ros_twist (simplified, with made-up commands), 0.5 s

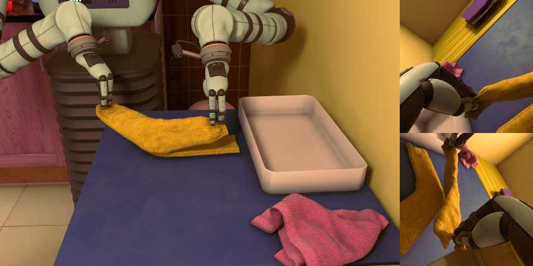R 393 66 897, 7 4 -100, 82 56 8, 0, tips 11 32 105, 18 39 104, 3 40 106. L 487 305 898, 8 1 -100, -99 -12 -8, 0, tips 13 -32 105, 18 -43 106, 3 -38 105. Base. Camera 1234 259 1271, -88 2 -48, 2 100 -1

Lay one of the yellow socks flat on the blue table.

right_twist: {linear: {x: -0.099, y: 0.042, z: -0.116}, angular: {x: 0.00, y: 0.01, z: 0.00}}
right_gripper: {position: 0.000}
right_thumb: {thumb_x: 0.000, thumb_y: 0.000, thumb_z: 0.000}
right_index: {index_x: 0.000, index_y: 0.000, index_z: 0.000}
right_middle: {middle_x: 0.000, middle_y: 0.000, middle_z: 0.000}
left_twist: {linear: {x: -0.100, y: 0.043, z: -0.118}, angular: {x: 0.00, y: 0.00, z: 0.02}}
left_gripper: {position: 0.000}
left_thumb: {thumb_x: 0.000, thumb_y: 0.000, thumb_z: 0.000}
left_index: {index_x: 0.000, index_y: 0.000, index_z: 0.000}
left_middle: {middle_x: 0.000, middle_y: 0.000, middle_z: 0.000}
cmd_vel: {linear: {x: 0.000, y: 0.000}, angular: {z: 0.000}}
